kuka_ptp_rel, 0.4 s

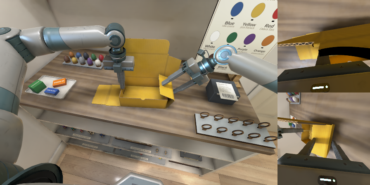R joints 77 39 -78 101 109 -63 46, 585 -38 82, -11 67 -73, 11 -72 -68, 73. L joints 92 43 -90 114 91 -91 79, 550 201 74, 0 0 -100, 14 -99 0, 0. Torso joints 583. Base. Head 13 48. Camera 129 16 526, 65 15 -75, 22 -97 0

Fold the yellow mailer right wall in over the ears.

R: PTP_REL {A1 6.88, A2 -8.21, A3 -7.06, A4 -1.14, A5 -8.89, A6 -7.44, A7 11.21}
R: GRIP(55.7)
L: PTP_REL {A1 -0.01, A2 -0.01, A3 -0.01, A4 -0.07, A5 0.01, A6 0.01, A7 -0.07}
